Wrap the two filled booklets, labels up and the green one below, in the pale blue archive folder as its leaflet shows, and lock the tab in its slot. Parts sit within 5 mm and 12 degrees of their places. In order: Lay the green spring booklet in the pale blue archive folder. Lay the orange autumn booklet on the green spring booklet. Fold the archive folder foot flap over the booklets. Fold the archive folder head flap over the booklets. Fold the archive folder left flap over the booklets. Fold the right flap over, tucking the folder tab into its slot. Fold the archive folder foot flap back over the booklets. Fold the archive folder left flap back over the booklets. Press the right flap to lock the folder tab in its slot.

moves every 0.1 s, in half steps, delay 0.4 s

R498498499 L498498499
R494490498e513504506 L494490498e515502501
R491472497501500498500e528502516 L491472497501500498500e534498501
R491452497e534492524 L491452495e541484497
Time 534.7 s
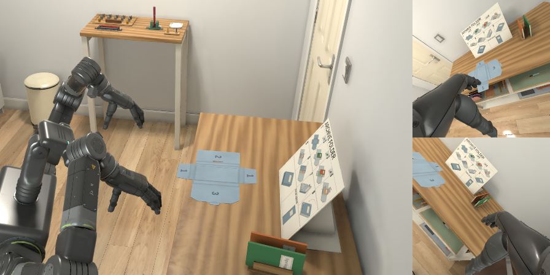C531 R463700489500600500598500519096t515488623i521606624m504606625r487607622l472604602e441686413 L439699592500600500402500481096t515512623i521394624m504394625r487393622l472396602e381699639

R492442497501500498500e531482527 L495442496501500498500e529468495
R498446499e518476521 L498446499e513458494
R503458499e505472510 L502458501e499460496
R506478500499500502500e499478502 L506476500499500502500e498472499
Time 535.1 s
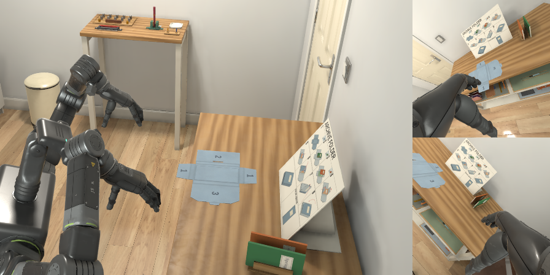C531 R462696489500600501598500519096t515488623i521606624m504606625r487607622l472604602e443686415 L438696592501600500402501481096t515512623i521394624m504394625r487393622l472396602e383699639

R508496501e502494501 L507494498499500502500e503488499
L504502499
L502502501
R496494499500500500500
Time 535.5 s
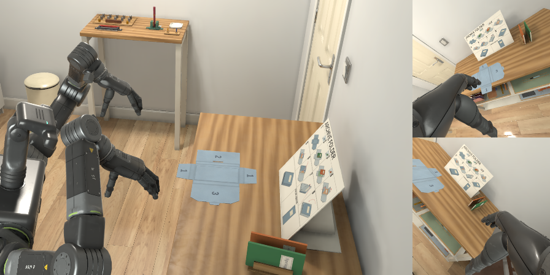C531 R462686489500600501598499519096t515488623i521606624m504606625r487607622l472604602e446681419 L438686592501600500402501481096t515512623i521394624m504394625r487393622l472396602e386691638

hold
hold
B501503501
R499498497 B504509502
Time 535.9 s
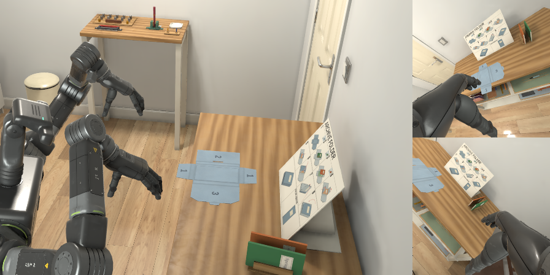C531 R463687489500600500598500519096t515488623i521606624m504606625r487607622l472604602e447681419 L439687592500600500402500481096t515512623i521394624m504394625r487393622l472396602e387691638

B507518503
B511527504
B514535506
B517541508
